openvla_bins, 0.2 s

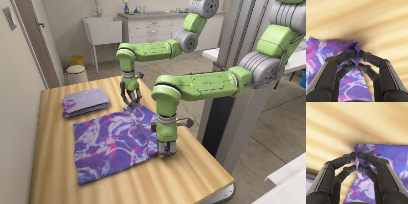R -110 1 860, 1 82 58, 75 37 -54, 0, tips 19 -8 144, 18 8 144, -18 9 144, -18 -7 144. L 44 176 609, 1 82 57, 9 57 -82, 0, tips 18 9 144, 18 -6 142, -18 -9 144, -18 7 144. Base. Camera 518, 1 -82 -57

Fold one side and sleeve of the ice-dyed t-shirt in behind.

133 127 130 127 128 129 0 128 128 128 128 128 128 128 128 128 128 129 127 133 127 130 126 127 129 0 128 128 128 128 128 128 128 128 128 128 128 128 128 128 128
